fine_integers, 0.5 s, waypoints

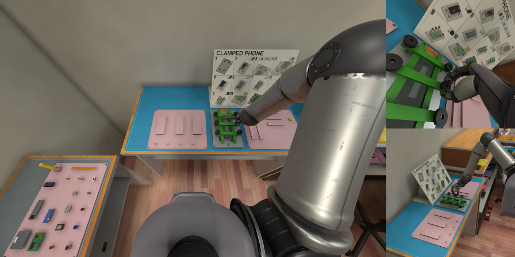R 488 -227 56, 0 0 -100, 93 -37 0, 20, tips 11 22 104, 20 53 105, 6 55 106, -9 36 47. Base. Head 0 59. Camera 120 1 602, 51 0 -86, 0 -100 0
48800,-22732,5643,25989,17628,18,1970,1056,2173,10437,2046,5287,10529,577,5520,10556,-872,3592,4677,0,0,0,18,10292

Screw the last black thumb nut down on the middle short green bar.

48767,-22718,5510,14526,27877,59,2891,1025,1744,10437,1946,5815,10532,570,5947,10562,-871,3544,4823,1,-3,0,11,10291
